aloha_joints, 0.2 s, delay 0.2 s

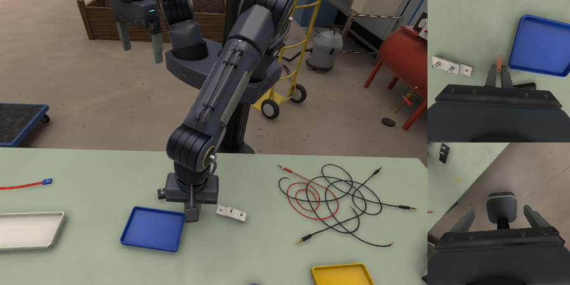R joints -38 35 -3 82 -15 76 40, 445 12 271, 0 0 -100, 0 -100 0, 110. L joints 8 61 -8 59 -15 57 29, 616 316 12, 0 0 -100, 54 -84 0, 10. Torso joints 519. Camera 830 495 525, -61 -38 -70, -57 82 5
[0.146, 1.070, -0.139, 1.026, -0.265, 0.991, 0.506, 0.09, -0.662, 0.609, -0.053, 1.423, -0.262, 1.325, 0.705, 1.00, 0.519]

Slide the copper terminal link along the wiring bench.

[0.132, 1.052, -0.152, 1.075, -0.257, 0.965, 0.558, 0.06, -0.662, 0.608, -0.053, 1.423, -0.262, 1.326, 0.705, 1.00, 0.519]
